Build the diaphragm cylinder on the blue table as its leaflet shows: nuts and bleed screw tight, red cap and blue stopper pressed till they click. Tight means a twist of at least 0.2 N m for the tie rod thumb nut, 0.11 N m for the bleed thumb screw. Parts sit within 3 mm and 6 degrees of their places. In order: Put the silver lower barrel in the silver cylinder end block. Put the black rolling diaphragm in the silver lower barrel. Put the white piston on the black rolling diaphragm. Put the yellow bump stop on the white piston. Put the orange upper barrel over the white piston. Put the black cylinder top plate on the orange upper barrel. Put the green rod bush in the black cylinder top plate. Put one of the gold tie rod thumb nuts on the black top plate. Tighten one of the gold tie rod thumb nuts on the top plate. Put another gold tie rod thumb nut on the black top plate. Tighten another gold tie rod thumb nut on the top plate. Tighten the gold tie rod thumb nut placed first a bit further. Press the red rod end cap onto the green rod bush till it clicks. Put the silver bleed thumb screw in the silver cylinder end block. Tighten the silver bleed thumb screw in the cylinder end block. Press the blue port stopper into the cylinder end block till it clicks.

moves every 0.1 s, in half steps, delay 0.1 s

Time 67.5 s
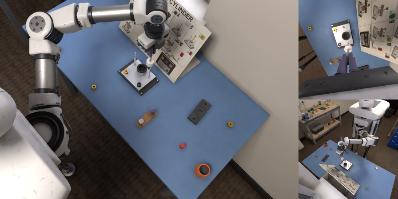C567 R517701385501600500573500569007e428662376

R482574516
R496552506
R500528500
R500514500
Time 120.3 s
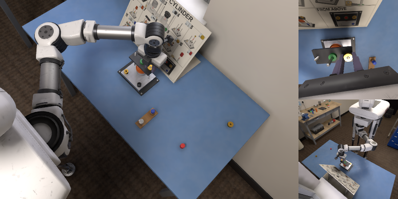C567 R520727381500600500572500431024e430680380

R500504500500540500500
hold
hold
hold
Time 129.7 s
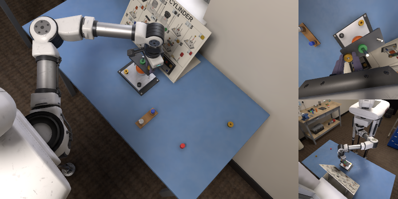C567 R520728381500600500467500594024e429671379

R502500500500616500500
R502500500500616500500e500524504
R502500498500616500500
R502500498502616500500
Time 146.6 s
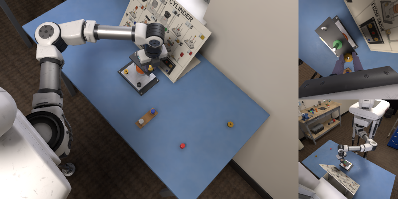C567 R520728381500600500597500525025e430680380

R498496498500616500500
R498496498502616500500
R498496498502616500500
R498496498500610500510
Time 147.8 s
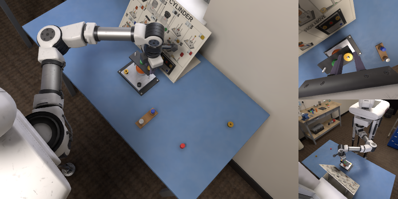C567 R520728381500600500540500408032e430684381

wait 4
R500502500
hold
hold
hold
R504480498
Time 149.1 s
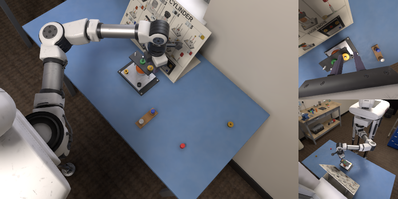C567 R525722378500600500542500409032e434679381

R593508446502490496504
R595514446500490496500
R597516444502490496500
R595518446502490496500
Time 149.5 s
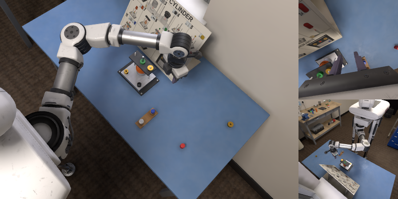C567 R544723367503600501548500412036e452678380

R595516446502490496503
R595516446502490496500
R597516444502490496500
R595518446502490496500
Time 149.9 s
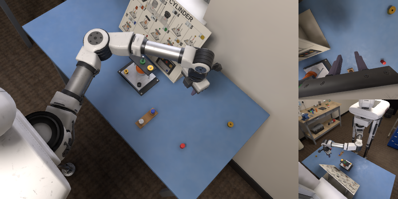C567 R564727356504600503554500416039e471678375

R595516446502490496500
R595516446502490496500
R595516444502490496504
R595518446502490496500
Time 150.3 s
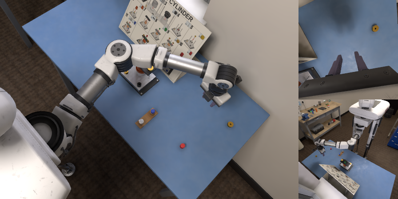C567 R584730344506600505560500420039e490679365

R595518448502490496505
R595520448502490496500
R591526448502490496500
R573550458502492498500
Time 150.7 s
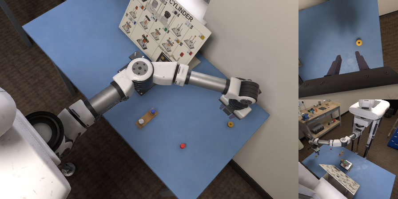C567 R603734333508599507566500425044e508680349

R553570471502494498500
R528568485
R510548496
R502526502
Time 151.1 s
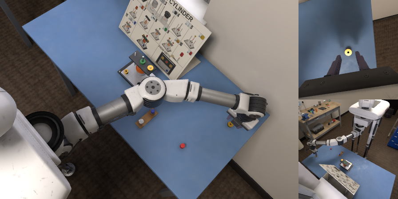C567 R613746328508599508569500427044e518687335

R500514502
R500506502
hold
hold
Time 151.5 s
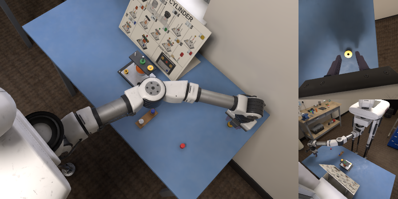C567 R613749328509599508569500427044e518689335

R500500500
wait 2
R500514500500500500495
R500526500
R500534500
R500528500
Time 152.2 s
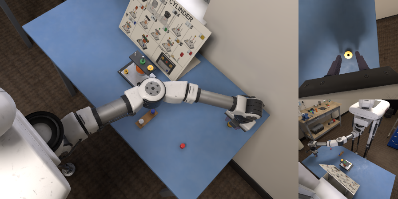C567 R613751328509599508569500427038e518690335

R500518500
R500506500
hold
R500500500500500500481
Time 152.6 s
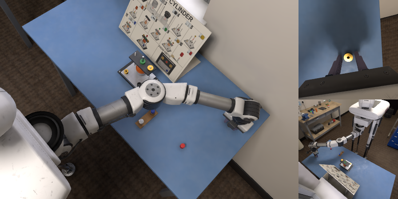C567 R613755328509599508569500427039e518692335

hold
hold
hold
hold
hold
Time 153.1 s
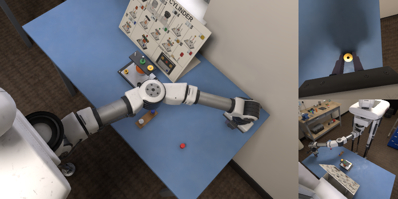C567 R613755328509599508569500427025e518692335

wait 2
R490478506500496500500
R474460517500490500500
R449450535500478500500
R423456550500468500500e436478588
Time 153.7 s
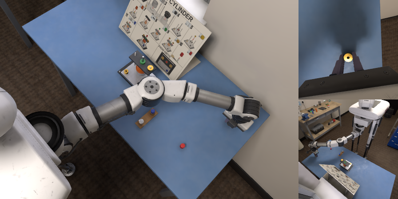C567 R611751329509599509571500429025e516690338

R409458560500462500500e426478592
R405462562500462502500e424480582
R405460562498460502500
R403462562498460502500
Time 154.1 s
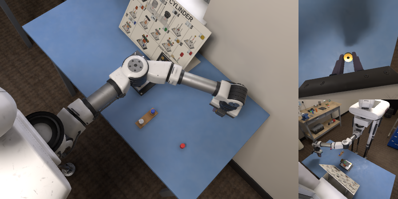C567 R594743341507599511586500449025e501685356

R403464562500460502500
R405464562500462502500
R405464562500462500500
R405462562498460500500
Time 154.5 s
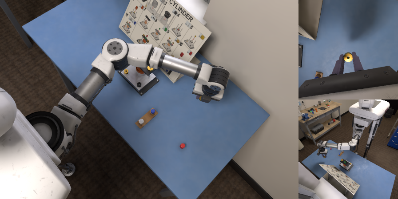C567 R574735353503599512597500474025e484680368

R405462562498460502500
R405462560500460502500
R405464560500460502500
R405464560500460500500e410486520
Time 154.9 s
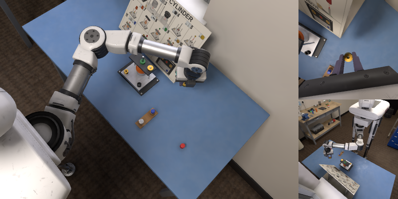C567 R555728366500599513600500502025e466675376

R405464562500462500500
R405464562498462502500
R405462562498460502500
R405462560500460500500
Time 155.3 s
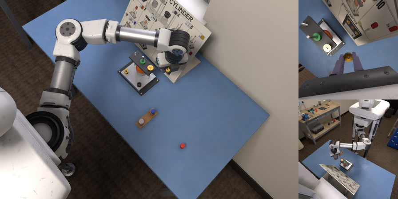C567 R535720378497599512596500529025e447672379

R405464560500462500500e414464490
R407466560500462502500e418452482
R409476558500462502500
R417492554500464502500
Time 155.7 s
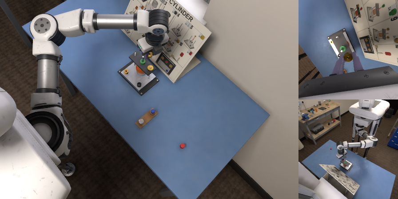C567 R516713391494599510584500555025e429665377

R445514535500476500500
R474528517
R494528504
R500516502
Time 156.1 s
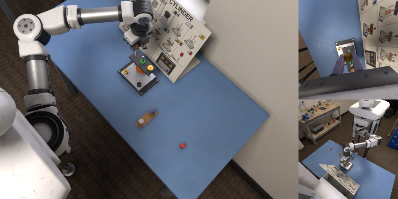C567 R503714398492599509573500569025e420665376

R500506500500500500500
hold
hold
hold
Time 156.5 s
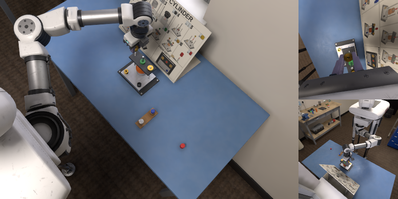C567 R503717398492599509573500569025e419666376

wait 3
R502518502
R502534502
R502538502
R500530502
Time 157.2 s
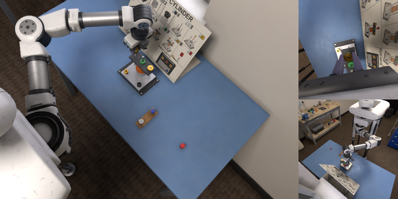C567 R503721399491599509573500568025e419667376

R500524500
R500522500
R500518500
R500516500500502500500
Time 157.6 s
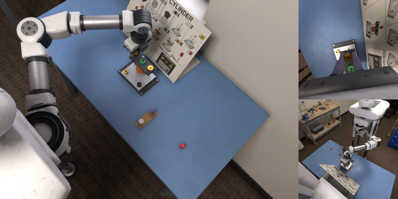C567 R504726399492599509573500569025e419670377

R500510500500510500500
R500504500500518500500
R500504500500530500500
R500504500500536500500
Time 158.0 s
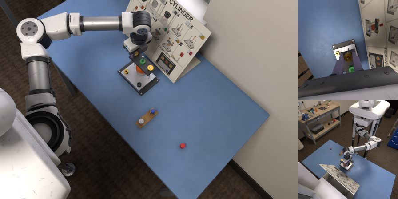C567 R503727399492599510579500562025e419671377

R500504500500540500500
R502504500500538500500
R500504500500532500500
R500504500500524500500
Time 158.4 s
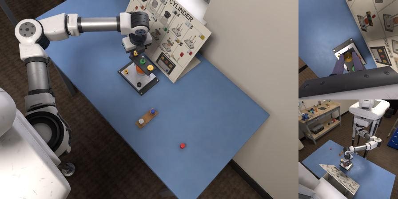C567 R503727399495599511592500539025e417672377

hold
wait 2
R500504500500500500510
R500504500500500500507
hold
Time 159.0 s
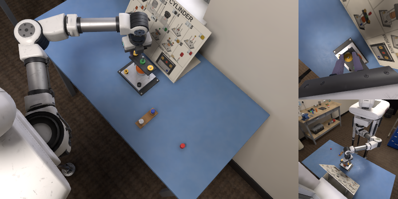C567 R503727399496599512595500532025e416672377

hold
R500500500496500498500
R500498500490500496500
R500498500486500494500
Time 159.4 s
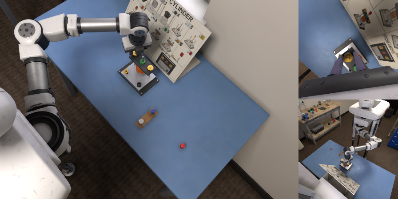C567 R504728399496599511595500532032e416673377

R500498500484502494500
R500498500488478496500
R500498500494436498500
R502500500498404500500
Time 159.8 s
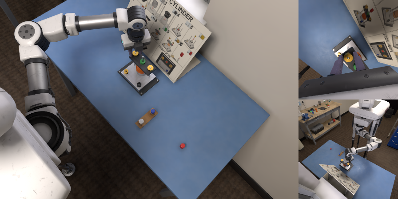C567 R503727399500600501593500537032e416675377

R500500500498394498500
R500500500500392498500
R500500500500392500500
R502500498498392500500
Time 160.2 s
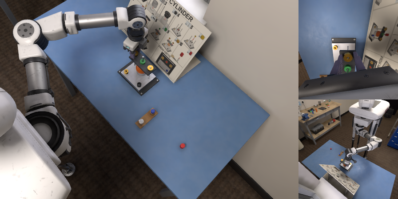C567 R503727399500600500546500589032e415672376

R502500500498392500500
R498500500500392500500
R500500500500392500500
R500500498500392500500
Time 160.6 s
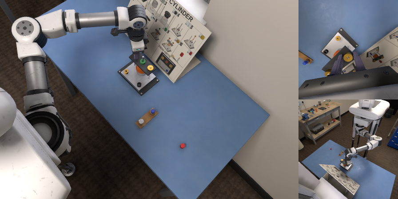C567 R504727399500600500471500596032e416668375

R500500500500392500500
R500500500500392500500
R500500500500392500500
R502500500500392498500e502486496
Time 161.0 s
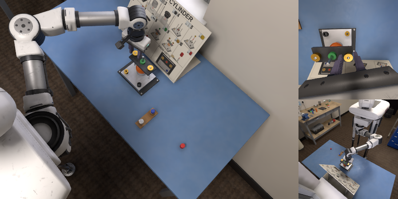C567 R503727399499600500413499549032e417662374

R500500500500392498500e496508502
R500500500498392498500
R500500500498392500500e504492498
R500500500500410500487
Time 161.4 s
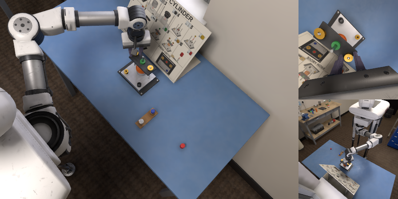C567 R504727399500600500403500474032e416661374

R500500500500444500500e500500500
R498500500500498500500e496528508
R500500500500558500500e494540512
R500500500500596500500
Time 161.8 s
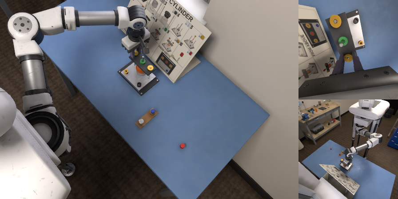C567 R504727399500600500421500439024e416662374

R500500502500610500500
R500500502502612500500
R500500502502612500500
R500500502502612500500
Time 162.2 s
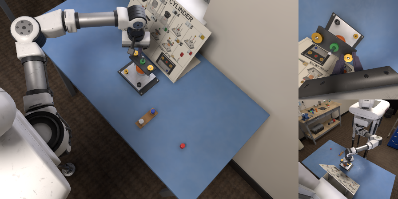C567 R503727398500600500400500507024e416668375

R502500502502612500500e500508502
R502500502502612500500
R502500502502612500500
R502500502502612500500
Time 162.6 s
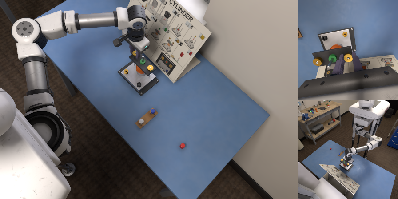C567 R503727398500600500435500576024e416670376

R502500502502612500500
R502500502502612500500
R502500502502612500500
R502500500502612500500
